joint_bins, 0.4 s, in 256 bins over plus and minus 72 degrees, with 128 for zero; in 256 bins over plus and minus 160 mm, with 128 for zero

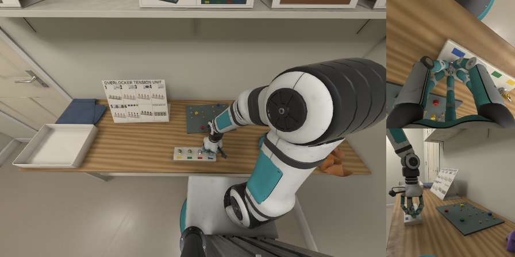R joints -18 9 145 0 26 -49, 351 98 60, 0 0 -100, 38 92 0, 26, tips 0 -21 146, 20 -7 146, 12 17 147, -12 16 146, -20 -7 147. Torso joints 668. Camera 13 191 782, 57 3 -82, 5 -100 0

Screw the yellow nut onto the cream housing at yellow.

128 127 128 128 129 128 50 128 126 128 129 128 128 129 129 127 127 130 128 127 128 127 128
